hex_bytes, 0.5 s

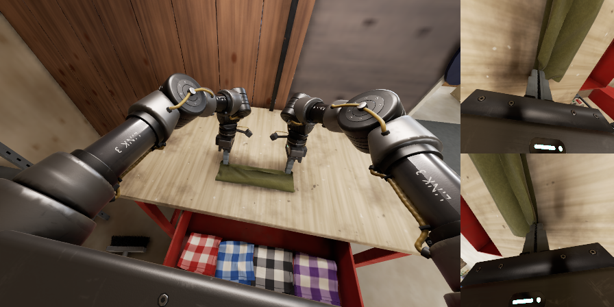R 240 603 409, -6 93 -35, 17 36 92, 2. L -19 601 455, -6 93 -35, -17 -36 -92, 2. Base. Camera 1457, 0 77 64, 100 0 0

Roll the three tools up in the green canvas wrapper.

7FE8558457B8802800F1B8047AA84884F801802F17800800800
